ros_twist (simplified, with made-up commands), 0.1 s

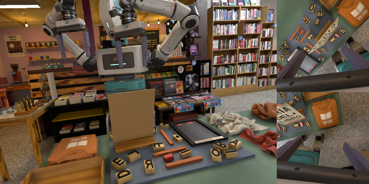R 338 -156 483, 0 0 -100, 0 -100 0, 128. L 386 147 417, -1 -1 -100, -31 -95 1, 113. Base. Camera 1018 297 423, -96 -20 -20, -19 98 -8

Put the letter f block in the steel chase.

right_twist: {linear: {x: 0.000, y: 0.000, z: 0.000}, angular: {x: 0.00, y: 0.00, z: 0.00}}
right_gripper: {position: 0.128}
left_twist: {linear: {x: 0.118, y: 0.099, z: -0.135}, angular: {x: -0.05, y: 0.05, z: -1.35}}
left_gripper: {position: 0.084}
cmd_vel: {linear: {x: 0.000, y: 0.000}, angular: {z: 0.00}}
